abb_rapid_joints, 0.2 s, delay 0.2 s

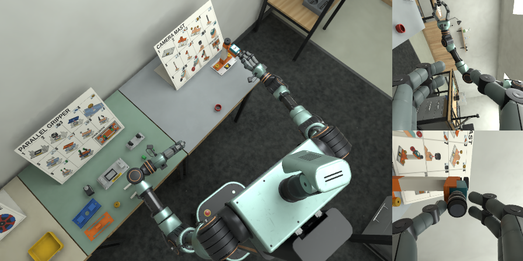R joints 9 29 60 -19 30 41, 657 -450 185, 99 13 6, -6 7 100, 30, tips 0 -24 146, 12 23 147, -12 23 146. L joints 5 17 90 107 -90 79, 443 106 255, 0 -100 0, -26 0 97, 35, tips 0 27 145, 12 -25 146, -12 -25 147. Torso joints 835. Base. Camera 146 295 1434, 25 -23 -94, -60 -80 3
T_ROB_R: MoveAbsJ [8.8,28.8,60.2,-18.6,29.8,41.4], vmax, fine, tool0;
T_ROB_R: g_MoveTo 29.6;
T_ROB_R: Set_thumb [0.0,-23.7,145.6];
T_ROB_R: Set_index [11.5,23.1,146.5];
T_ROB_R: Set_middle [-11.5,22.9,146.2];
T_ROB_L: MoveAbsJ [4.6,17.0,89.6,107.1,-90.1,79.2], vmax, fine, tool0;
T_ROB_L: g_MoveTo 34.8;
T_ROB_L: Set_thumb [0.0,26.5,145.1];
T_ROB_L: Set_index [11.5,-25.3,146.4];
T_ROB_L: Set_middle [-11.5,-25.5,146.7];
Set_torso [834.9];
Set_base [0.0,0.0,0.0];

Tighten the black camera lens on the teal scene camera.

T_ROB_R: MoveAbsJ [9.4,29.3,59.3,-20.5,31.3,-8.4], vmax, fine, tool0;
T_ROB_R: g_MoveTo 30.1;
T_ROB_R: Set_thumb [0.0,-24.5,145.4];
T_ROB_R: Set_index [11.5,23.1,146.0];
T_ROB_R: Set_middle [-11.5,22.5,146.1];
T_ROB_L: g_MoveTo 35.0;
T_ROB_L: Set_thumb [0.0,26.6,145.0];
T_ROB_L: Set_index [11.5,-25.4,146.3];
T_ROB_L: Set_middle [-11.5,-26.0,146.7];
Set_base [0.0,-0.1,0.0];
